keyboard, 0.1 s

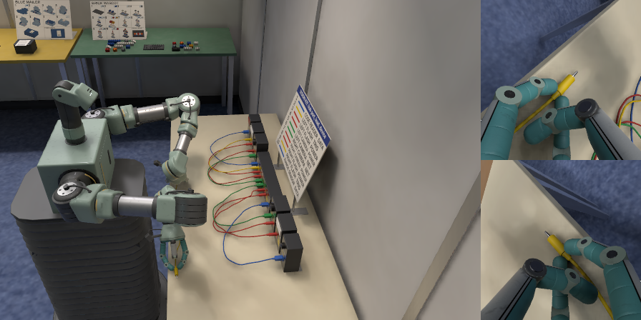R -180 1112 846, 16 73 -66, -17 68 71, 21, tips 0 28 103, 13 6 145, -12 6 145. L -238 1111 1332, -8 73 67, -9 -68 73, 21, tips 0 -29 102, 13 -6 146, -12 -6 146. Base. Camera 1127, 2 60 80, 100 -4 0

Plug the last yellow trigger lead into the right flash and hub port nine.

R> z5 index 1 2 1 middle -1 2 1 L> z6 index 0 -2 1 middle -1 -2 1
